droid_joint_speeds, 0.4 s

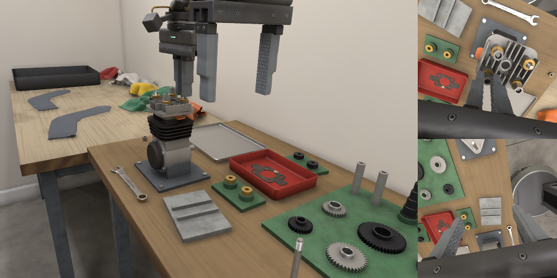R joints 127 43 -118 124 -74 20 74, 444 -298 266, 0 0 -100, -100 -6 0, 76. L joints 121 -11 -128 92 -45 29 -154, 497 -30 204, 0 0 -100, -20 98 0, 12. Torso joints 768. Base. Camera 235 -590 339, 47 80 -37, 87 -49 3

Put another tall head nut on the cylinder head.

[0.00, 0.00, 0.00, 0.00, 0.00, 0.00, 0.00, 0.31, 0.00, -0.01, -0.01, -0.02, 0.00, 0.02, -0.02, 0.75, 0.000, 0.000, 0.000, 0.000]
